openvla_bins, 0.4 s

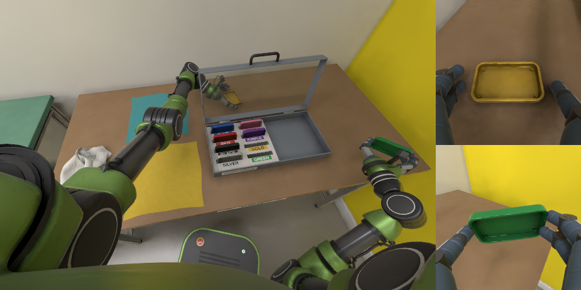R 569 16 593, 70 -49 52, 72 53 -46, 91, tips 0 -55 146, 12 57 146, -12 50 146. L 64 -246 904, 75 4 66, 33 85 -42, 116, tips 0 67 146, 12 -66 147, -12 -66 147. Base. Camera 1499, 0 -53 -85

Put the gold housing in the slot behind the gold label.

128 128 128 128 128 128 154 128 128 128 128 128 128 128 128 128 128 130 130 128 128 128 234 128 128 128 128 128 128 128 128 128 128 128 128
